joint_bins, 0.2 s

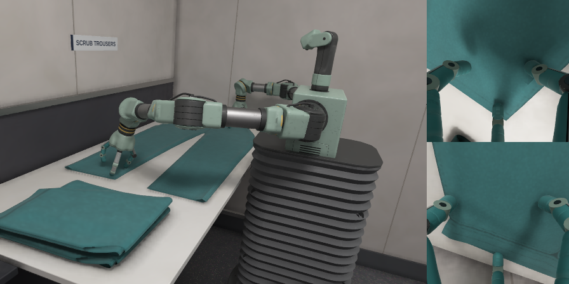R joints 89 72 -92 69 -123 106 144, 459 -602 825, 0 0 -100, 100 -1 0, 116, tips 0 -67 147, 57 33 147, -57 33 147. L joints 94 33 -107 62 -110 72 -110, 703 290 825, 34 0 -94, -48 -86 -17, 80, tips 0 48 147, 41 -24 147, -42 -24 147. Torso joints 255. Base. Camera 25 1210 1299, 29 -91 -31, -94 -33 8

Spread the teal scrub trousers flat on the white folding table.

128 128 128 128 128 128 129 225 128 126 128 130 129 128 126 130 128 128 128 128 128 128 128 128 144 128 127 127 128 128 128 128 128 128 128 128 128 128
